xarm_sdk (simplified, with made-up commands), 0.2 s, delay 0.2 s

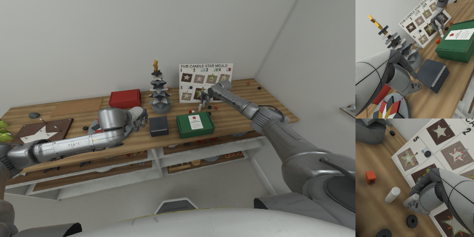R 813 -298 51, 0 0 -100, 90 43 0, 14, tips 16 34 134, 25 63 136, 7 63 136, -11 57 132. L 552 130 176, 13 -6 -99, -89 43 -14, 5, tips 16 -36 134, 17 -66 136, 7 -47 81, -11 -43 71. Base. Head -6 50. Camera 133 -9 697, 64 -7 -77, -11 -99 0
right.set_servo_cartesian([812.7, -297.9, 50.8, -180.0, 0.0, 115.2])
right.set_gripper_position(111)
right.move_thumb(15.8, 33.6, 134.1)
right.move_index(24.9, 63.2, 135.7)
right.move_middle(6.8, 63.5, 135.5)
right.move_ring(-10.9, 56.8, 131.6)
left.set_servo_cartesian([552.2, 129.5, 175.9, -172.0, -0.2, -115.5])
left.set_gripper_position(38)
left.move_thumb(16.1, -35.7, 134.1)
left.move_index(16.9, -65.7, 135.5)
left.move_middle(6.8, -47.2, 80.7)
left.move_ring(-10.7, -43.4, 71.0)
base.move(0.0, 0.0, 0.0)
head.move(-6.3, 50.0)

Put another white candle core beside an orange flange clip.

right.set_servo_cartesian([810.9, -300.5, 78.2, -180.0, 0.0, 115.2])
right.set_gripper_position(0)
right.move_thumb(16.8, 45.2, 130.7)
right.move_index(24.0, 55.0, 132.9)
right.move_middle(6.6, 59.4, 134.0)
right.move_ring(-11.0, 56.7, 131.6)
left.set_servo_cartesian([552.3, 129.7, 175.8, -171.9, -0.2, -115.5])
left.set_gripper_position(36)
left.move_thumb(15.8, -35.8, 134.1)
left.move_index(16.8, -65.6, 135.5)
left.move_middle(6.8, -47.3, 80.7)
left.move_ring(-10.7, -43.4, 71.1)
base.move(0.0, -0.1, 0.0)
head.move(-6.3, 49.9)
